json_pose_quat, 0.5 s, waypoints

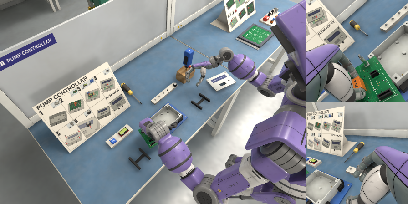R 483 -149 161, -6 70 -71, 100 9 0, 40, tips 15 19 124, 21 74 125, 4 74 125, -12 75 122. L 522 210 86, 0 -2 -100, -93 37 -1, 10, tips 15 -30 124, 15 -64 125, 7 -45 63, -10 -43 56. Base. Camera 214 596 1006, 35 -48 -80, -82 -57 -2
{"right": {"position": [0.483, -0.149, 0.161], "rotation": [0.281, -0.624, -0.682, -0.257], "gripper": 0.040, "thumb": [0.015, 0.019, 0.124], "index": [0.021, 0.074, 0.125], "middle": [0.004, 0.074, 0.125], "ring": [-0.012, 0.075, 0.122]}, "left": {"position": [0.522, 0.210, 0.086], "rotation": [0.007, 0.560, -0.828, 0.010], "gripper": 0.010, "thumb": [0.015, -0.030, 0.124], "index": [0.015, -0.064, 0.125], "middle": [0.007, -0.045, 0.063], "ring": [-0.010, -0.043, 0.056]}, "base": [0.000, 0.000, 0.000]}

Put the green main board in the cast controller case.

{"right": {"position": [0.483, -0.149, 0.162], "index": [0.021, 0.075, 0.125]}, "left": {"position": [0.526, 0.154, 0.086], "rotation": [0.010, 0.291, -0.957, 0.008], "gripper": 0.000, "thumb": [0.020, -0.068, 0.106], "index": [0.023, -0.027, 0.105]}}
